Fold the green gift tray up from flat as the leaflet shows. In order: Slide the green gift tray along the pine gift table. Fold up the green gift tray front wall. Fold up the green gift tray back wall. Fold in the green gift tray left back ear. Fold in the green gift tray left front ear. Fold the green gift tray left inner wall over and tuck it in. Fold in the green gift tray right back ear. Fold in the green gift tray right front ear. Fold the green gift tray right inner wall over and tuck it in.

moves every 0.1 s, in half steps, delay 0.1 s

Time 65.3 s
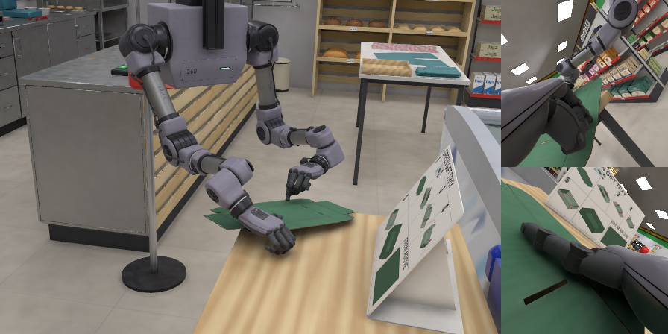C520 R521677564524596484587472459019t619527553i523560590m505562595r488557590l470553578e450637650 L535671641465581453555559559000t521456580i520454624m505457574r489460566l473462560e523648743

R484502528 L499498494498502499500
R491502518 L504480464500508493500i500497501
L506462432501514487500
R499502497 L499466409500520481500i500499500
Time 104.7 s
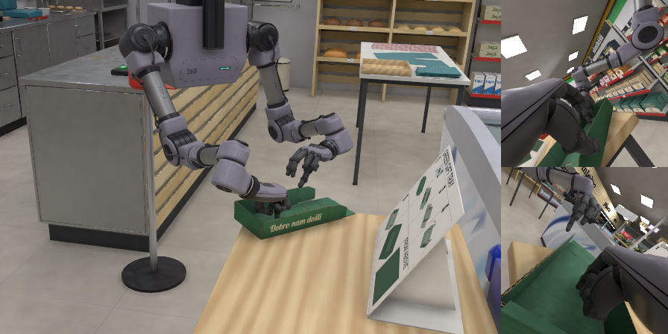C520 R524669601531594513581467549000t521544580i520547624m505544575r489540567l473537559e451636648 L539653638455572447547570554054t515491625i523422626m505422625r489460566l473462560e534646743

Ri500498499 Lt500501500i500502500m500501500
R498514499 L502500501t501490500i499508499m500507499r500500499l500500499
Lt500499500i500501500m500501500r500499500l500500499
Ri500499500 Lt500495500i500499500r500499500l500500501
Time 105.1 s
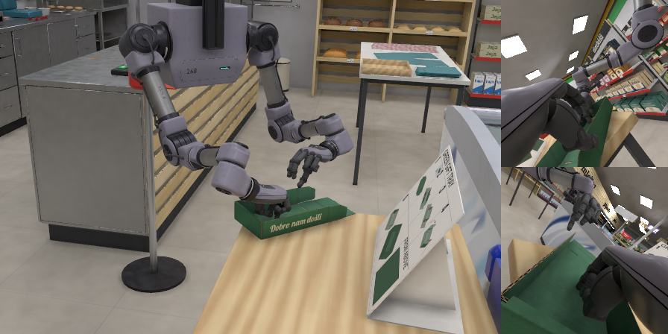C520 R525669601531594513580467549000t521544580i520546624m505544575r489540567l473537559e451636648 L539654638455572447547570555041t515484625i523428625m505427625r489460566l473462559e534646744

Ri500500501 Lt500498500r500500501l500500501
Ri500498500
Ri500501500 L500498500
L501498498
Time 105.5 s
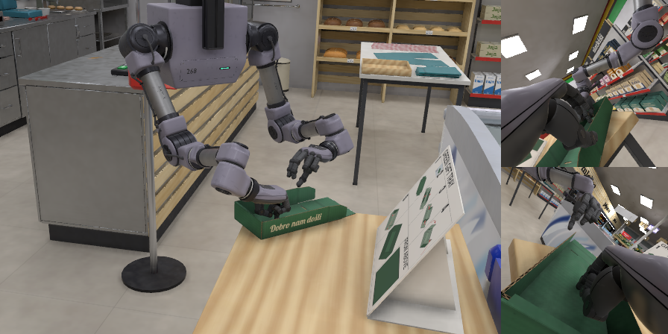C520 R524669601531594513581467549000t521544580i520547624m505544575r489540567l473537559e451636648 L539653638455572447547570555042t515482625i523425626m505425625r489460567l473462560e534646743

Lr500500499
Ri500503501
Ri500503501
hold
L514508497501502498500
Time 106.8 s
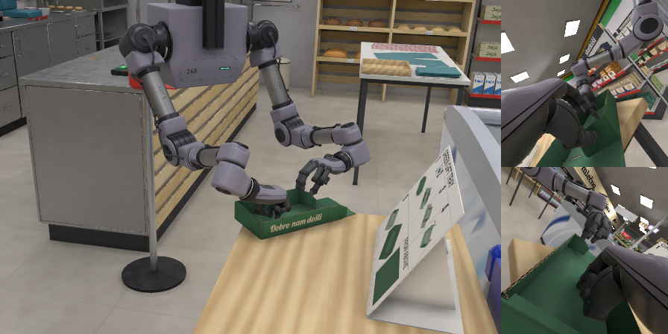C520 R525669600531594513581467549000t521544580i520547624m505544575r489540567l473537559e451636648 L544658624448574456556568548042t515482625i523425626m505425625r489460566l473462560e538642719

Ri499493497 L456502479501518498500
Ri500496498 L459504490500514500500
Ri500495498 L466504502500508500500t500499500
L471504508500504500500
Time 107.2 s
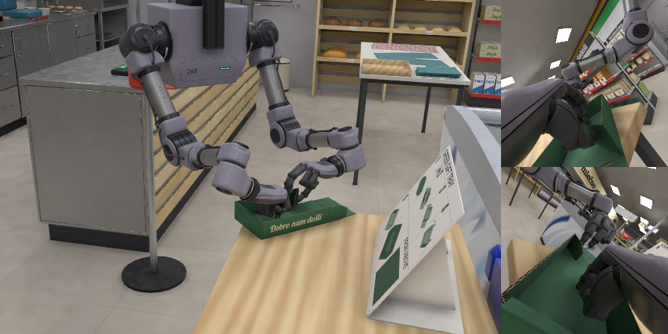C520 R525669601531594513581467549000t521544580i520546624m505544575r489540567l473537559e451636648 L535658621445574462561567542042t514482624i523425626m505425625r489460566l473462560e533642713

Ri500494498 L472504510500504500500t501499500
Ri499492496 L490502505500502500500
Ri499490495 L522500492500498500500
Ri499490495 L543498492500492500500
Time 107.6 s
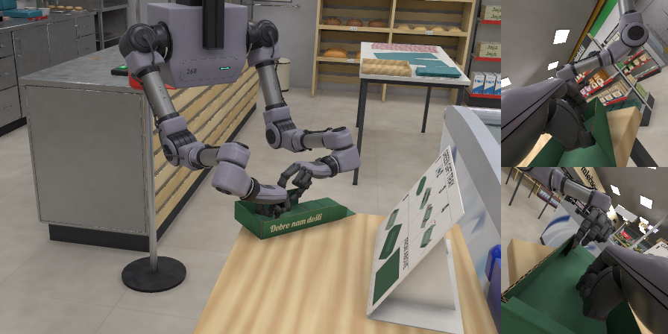C520 R525669601531594513580466549000t521544580i520545624m505544575r489540567l473537559e451636648 L534659622444574462562567541041t515481624i523425626m505425625r489460566l473462560e532642713

L548498503500488500500
L544498517500484500500
Ri499493496 L540496530500480500500
L544484521500482500500
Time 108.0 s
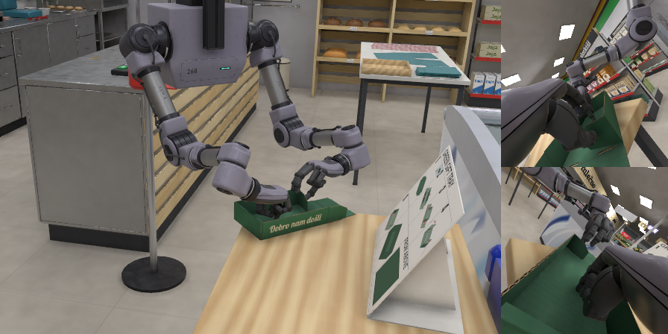C520 R525669600531594513581467549000t521544580i520540621m505544575r489540567l473537559e451636648 L545658624449574456557567548041t515481624i523425626m505425625r489460566l473462560e539642720

L553468491499490502500
L560460451499496502500
L560466425500498500500
L555478412500500500500
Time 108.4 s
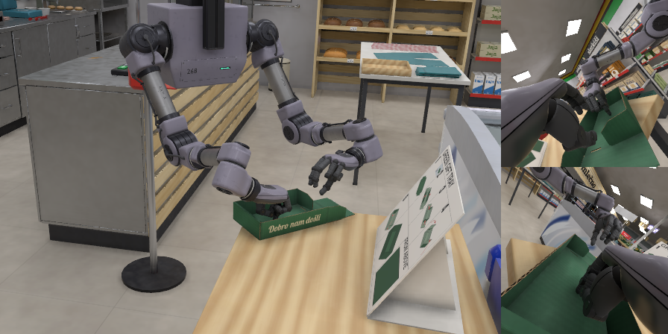C520 R525669601531594513581467549000t521544580i520538620m505544575r489540567l473537559e452636648 L557651616451574454554567550041t515481624i523425626m505425625r489460566l473462560e548636712

Ri500498499 L551488407500504500500
L537504421
L518526447498502499500
L506544466500502500500
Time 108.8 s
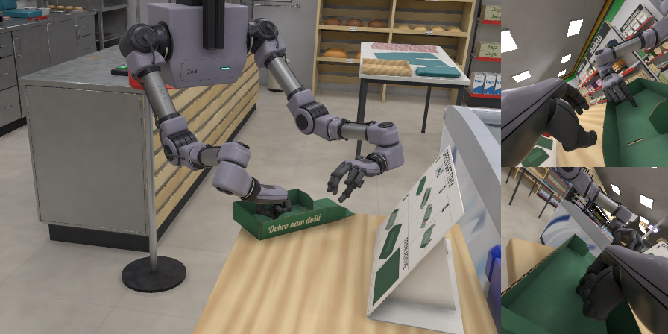C520 R525669600531594512581467549000t521544580i520538620m505544575r489540567l473537559e451636649 L566652600449573455555568548041t515481624i523425626m505425625r489460566l473462560e555619692

Ri500498499 L501536479500502500500
L499516490
hold
Ri500499499
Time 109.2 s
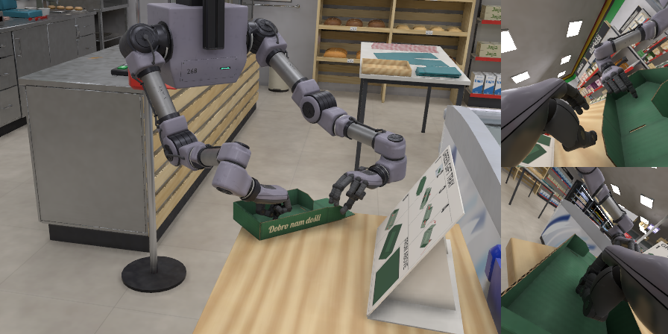C520 R525669600531594512581467549000t521544580i520538620m505544575r489540567l473537559e452636648 L566656597448573455555568548041t515481624i523425626m505425625r489460566l473462560e558610685

Ri500499500
hold
hold
Ri500499499 L498504503
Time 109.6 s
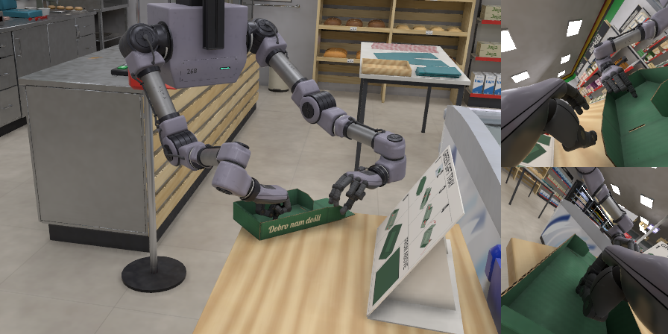C520 R525669600531594512581467549000t521544580i520539621m505544575r489540567l473537559e451636648 L566656597449573455555568548041t515481624i523425626m505425625r489460566l473462560e558610685

hold
Ri500500499
Ri500501500
Ri500501501
L498502503
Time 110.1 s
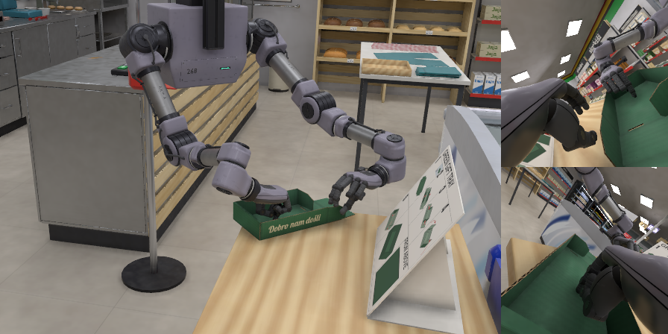C520 R525669600531594512581467549000t521544580i520539620m505544575r489540567l473537559e451636648 L566656597449573455555568548041t515481624i523425626m505425625r489460566l473462560e557611685

L492504523499498502500
L483506544498496503500
L471508548498494503500
Ri500501500 L464504537499492502500t500500501
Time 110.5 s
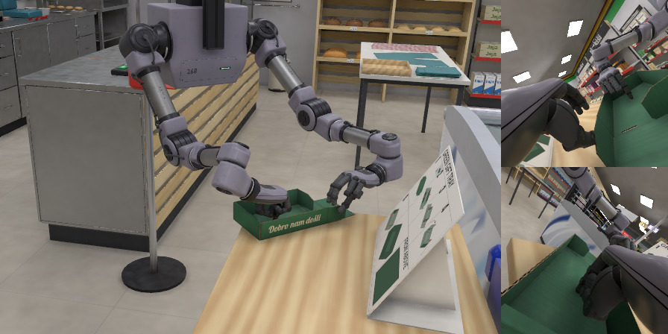C520 R525669600531594512581467549000t521544580i520539621m505544575r489540567l473537559e451636648 L564657603449572453554569548041t515481624i523425626m505425625r489460566l473462560e552625697

L458502525500488500500
Ri500502501 L453504515500486500500
L452504500499484502500
L455504485499484502500t501500500
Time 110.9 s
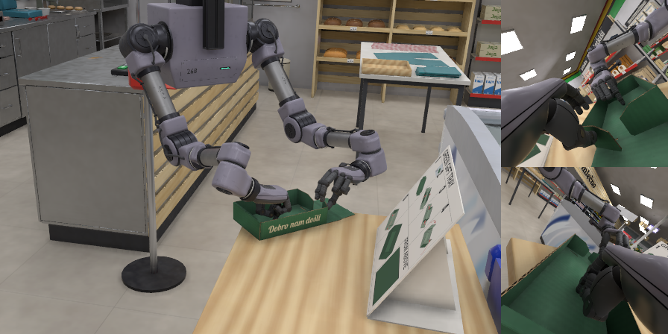C520 R525669600531594512581467549000t521544580i520539620m505544575r489540567l473537559e451636648 L555657606454572449549569553042t514481625i523425626m505425625r489460566l473462560e542636707

L460504477499484502500
L468504472499486502500
Ri500502501 L481506474500492500500
L490504475500496500500
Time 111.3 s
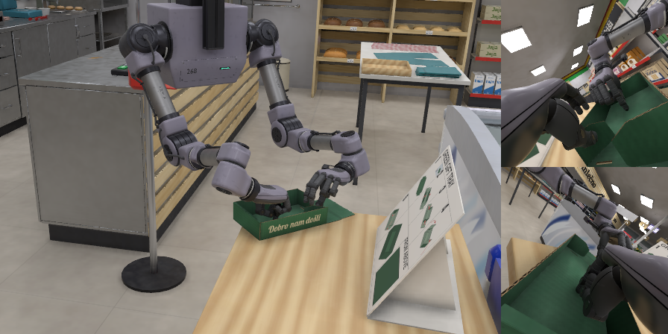C520 R525669600531594512581467549000t521544580i520539621m505544575r489540567l473537559e451636648 L547658601459572444542570558042t515482625i523425626m505425625r489460566l473462560e534639705

Ri500502501 L495502475t500500499
L496504481500498500500
Ri500503501 L500502504
L504500531500502500500
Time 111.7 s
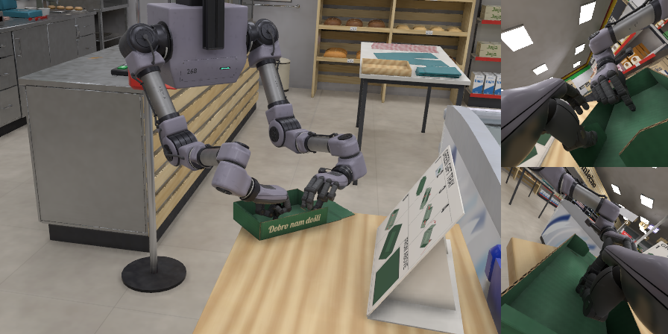C520 R525669600531594512581467549000t521544580i520539621m505544575r489540567l473537559e451636648 L547659596459572443541570558042t515482624i523425626m505425625r489460566l473462560e533638703

L514500545500506500500
L523500538500508500500
Ri500501501 L530498531500512500500t500500501
L538496527500516500500
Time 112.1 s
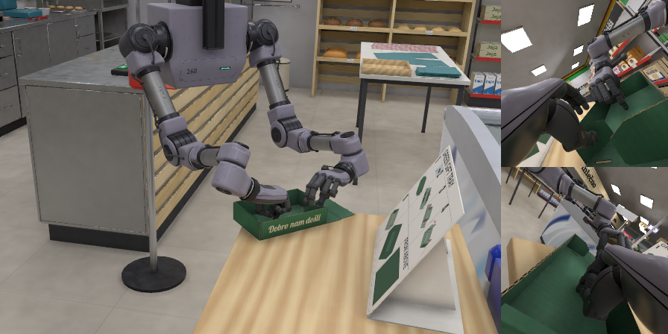C520 R525669600531594512581467549000t521544580i520540620m505544575r489540567l473537559e451636648 L550659604457572445544570556042t515482624i523425626m505425625r489460566l473462560e538638708

L549496527500514500500
Ri500501500 L556496531500508500500
L551500554500500500500
L542506579502496501500
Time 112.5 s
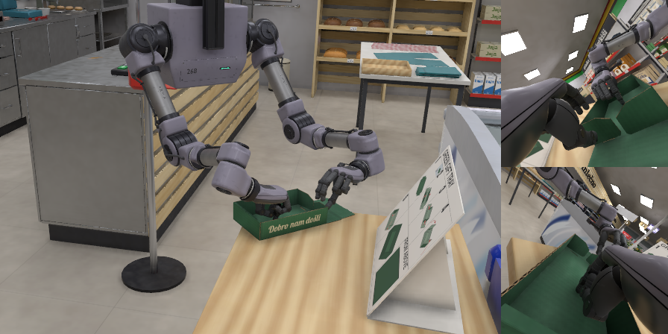C520 R525669600531594512581467549000t521544580i520539620m505544575r489540567l473537559e451636648 L561657610453572448549570552042t515482625i523425626m505425625r489460566l473462560e549635711

Ri500500501 L532514594502498501500
L526514593499504502500
Ri500499500 L519518593498514503500
L513520587498518503500
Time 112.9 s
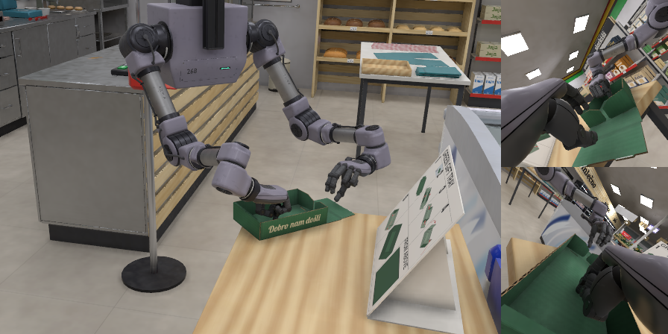C520 R525669600531594512581467549000t521544580i520539621m505544575r489540567l473537559e451636648 L568660630453571448549570552042t515482625i523425626m505425625r489460566l473462560e555636729

Ri500500499 L507512555499512502500
Ri500501500
Ri500503501
R493514503
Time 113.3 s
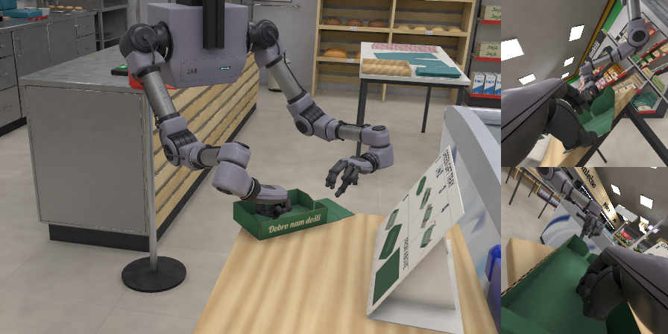C520 R525669600531594512581467549000t521544580i520539620m505544575r489540567l473537559e451636648 L569662640448570451552571548042t515482625i523425626m505425625r489460566l473462560e557635733

L499506502
Ri500500501 L497528501
L494546498
Ri500501500 L482540491500502500500
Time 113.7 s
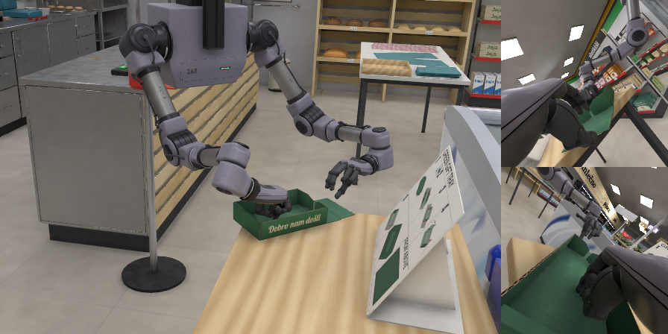C520 R525669600531594512581467549000t521544580i520538621m505544575r489540567l473537559e451636648 L569666639448570452552571548042t515482625i523425626m505425625r489460566l473462560e556635731

Ri500500499 L473524487500506500500
Ri500501500 L469510485
L469498485501504498500
L478482490
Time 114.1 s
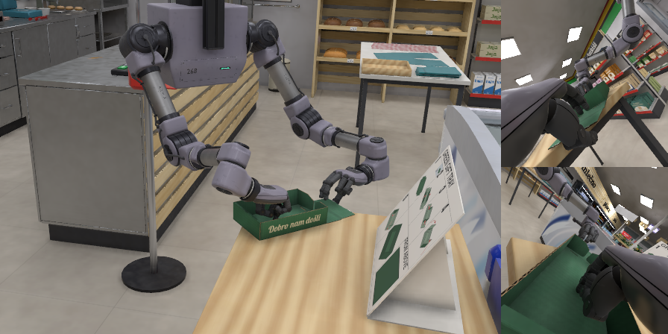C520 R525669600531594512581467549000t521544580i520539620m505544575r489540567l473537559e451636648 L563670636447570453553571546042t515482625i523425626m505425625r489460566l473462560e552637727

L489468495
Ri500499500 L498460496
L498454489502502501500t500499499
L492450483501504503500
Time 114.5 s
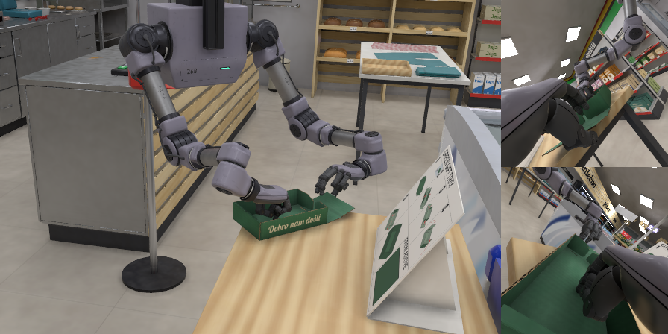C520 R525669600531594512581467549000t521544580i520538620m505544575r489540567l473537559e451636648 L561662634447571454554570546042t515482625i523425626m505425625r489460566l473462560e552637727

L486448481499506502500
L478448479500506500500t499499500
Ri500501500 L471450472500506500500
L466458468t499498500
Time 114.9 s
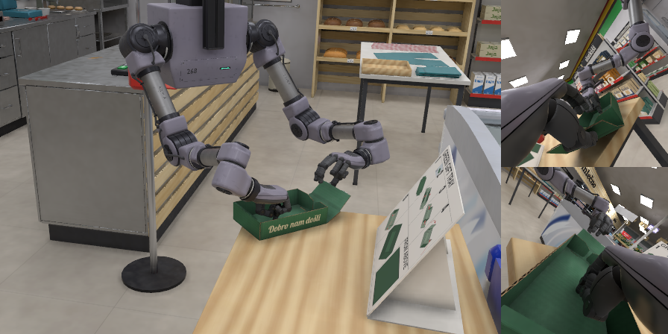C520 R525669600531594512581467549000t521544580i520538620m505544575r489540567l473537559e451636648 L558651630445571456556570544043t515483624i523425626m505425625r489460566l473462560e551636722

Ri500502501 L461464465500504500500
L460474467
Ri500501501 L460482467500502500500t500498500
L462490471499502502500
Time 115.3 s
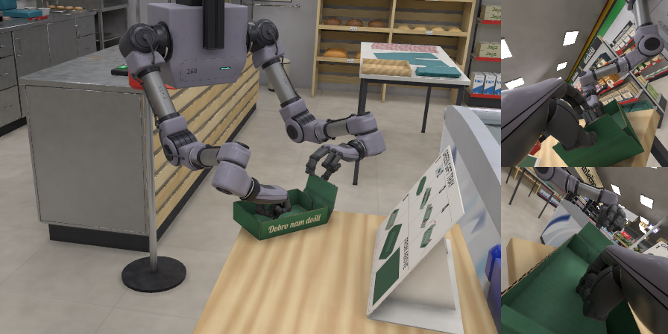C520 R525669600531594512581467549000t521544580i520539621m505544575r489540567l473537559e451636648 L550644622444571458557570543042t514482624i523425626m505425625r489460566l473462560e546637715

L473494480500504500500
L514496504501502498500
Ri500501500 L555498529502500497500
Ri500501500 L578500545503498495500t501499500
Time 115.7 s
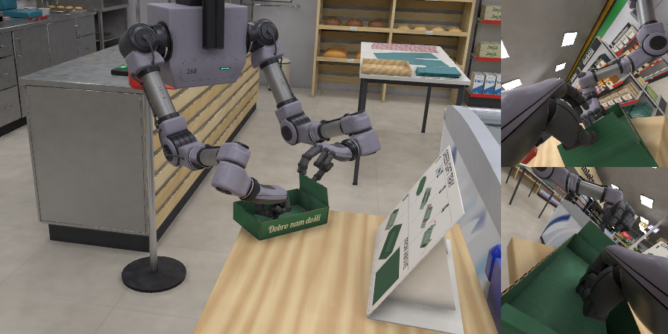C520 R524669600531594512581467549000t521544580i520540621m505544575r489540567l473537559e451636648 L549643620443571459558570542041t515481624i523425626m505425625r489460566l473462560e548636713

L578502548503498495500t501500500
L572508547504496493500
L571516546508496491500t500501500
Ri500501501 L564534541508498491500
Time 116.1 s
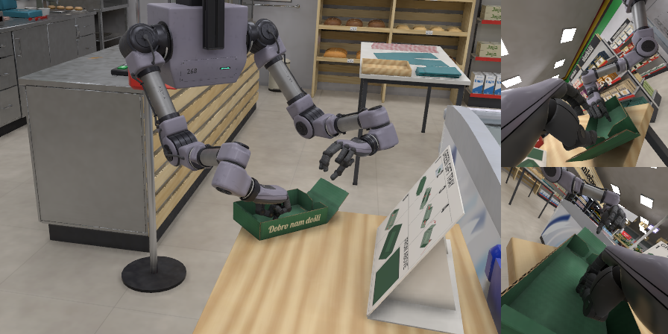C520 R525669600531594512581467549000t521544580i520540620m505544575r489540567l473537559e451636648 L566644630448575460560566545041t515481624i523425626m505425625r489460566l473462560e559631721

L552546534508498491500
Ri500501501 L529532521
L509512508502500497500
hold
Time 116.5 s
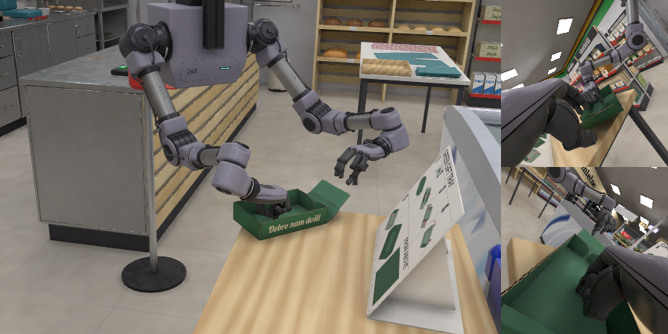C520 R525669600531594512581467549000t521544580i520539621m505544575r489540567l473537559e451636648 L575651636452579463562561549042t515481624i523425626m505425625r489460566l473462560e562629723

hold
Ri500502501 L503532507504500493500
L506558509510500488500
Ri500503501 L491554499508502491500
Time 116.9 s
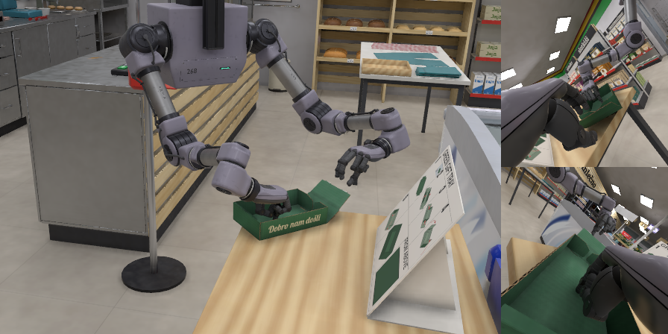C520 R525669600531594512581467549000t521544580i520539621m505544575r489540567l473537559e451636648 L576655637455582465565557550042t515481624i523425626m505425625r489460566l473462560e561630722

L474532485503506495500
Ri500503501 L464510479500506500500
L459492476498504503500
L451492473492506512500
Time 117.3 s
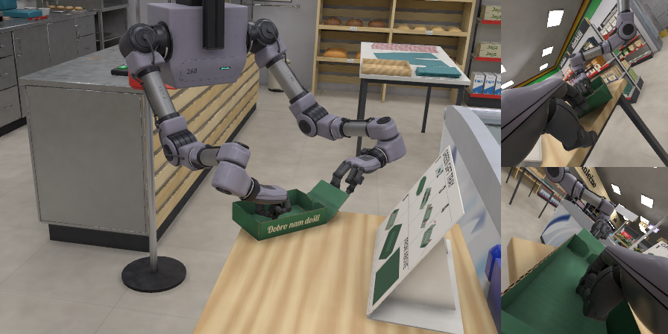C520 R525669600531594512581467549000t521544580i520536619m505544575r489540567l473537559e451636648 L572660633456584467568555549040t515481624i523425626m505428624r489460566l473462560e557632718

L446492470487508520500m500496501
L451488473486506522500
L457484477488504518500m500499500
L459490478491502513500
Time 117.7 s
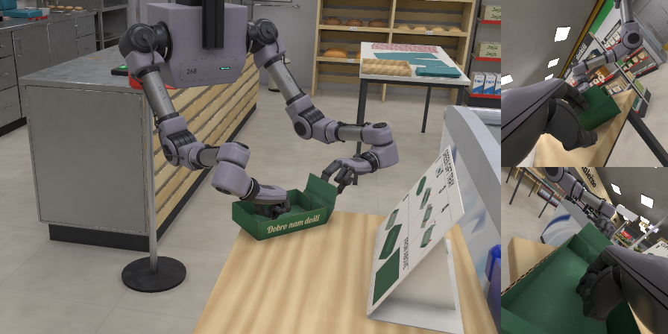C520 R525669600531594512581467549000t521544580i520538619m505544575r489540567l473537559e451636648 L561657627444574462561568540042t515481624i523425626m505424625r489460566l473462560e553633713

L460496477493502510500
L460500477497504508500
L465502480498504506500
Ri500504502 L471504486m500501500
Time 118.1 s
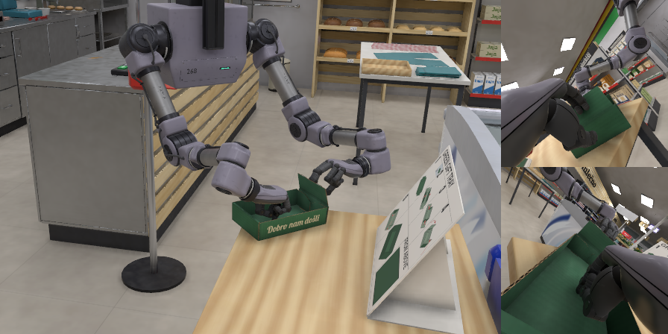C520 R525669600531594512581467549000t521544580i520537619m505544575r489540567l473537559e451636648 L552656621438568461557573536042t515481624i523426625m505424625r489460566l473462560e549634709

L478506490
L484506492i500498500
Ri500504503 L487504494501500498500
Ri500503502 L489504495502500497500i500498500m500499500
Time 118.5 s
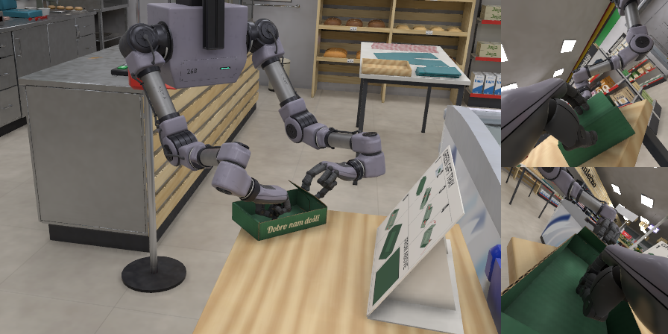C520 R525669600531594512581467549000t521544580i520537619m505544575r489540567l473537559e451636648 L548656619437567461557574536041t515482624i523425625m505426625r489460566l473462560e547634707

L491504496
Ri500504502 L494504498502500497500i500501500m500498501
L496504500i500501500m500498501
Lm500498501
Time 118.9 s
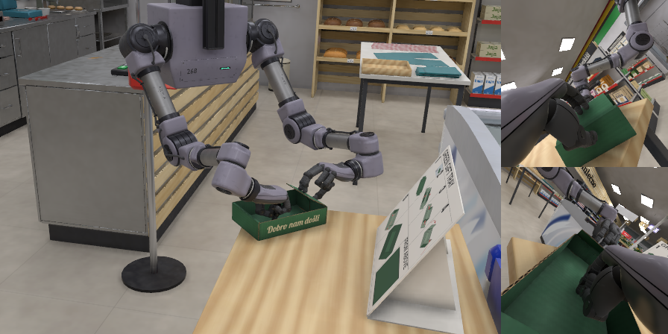C520 R525669600531594512581467549000t521544580i520537619m505544575r489540567l473537559e451636648 L547657618438569462559572536041t515482624i523425625m505426625r489460566l473462560e545634707

hold
hold
L501506503505500492500
L504512505511500483500
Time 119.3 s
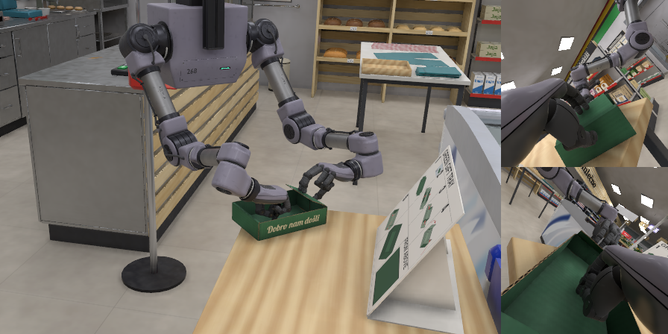C520 R525669600531594512581467549000t521544580i520537619m505544575r489540567l473537559e451636648 L547657618439570462559572537042t515482624i523425625m505424625r489460566l473462560e545635706

L502516504512500482500
Ri500504502 L500518504511500483500m500502500
L498518503510500485500m500503500
L498516503509500487500
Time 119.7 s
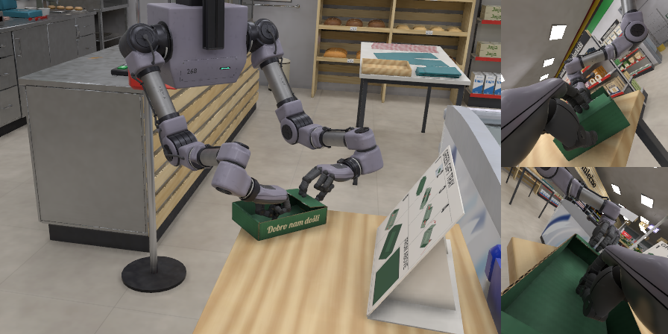C520 R525669600531594512581467549000t521544580i520537619m505544575r489540567l473537559e451636648 L548660618449580468568560542043t515482624i523425625m505422626r489460566l473462560e543635705

L499518502510500485500m500503499
L499516502508500484500m500503499
L499510502m500503499
hold
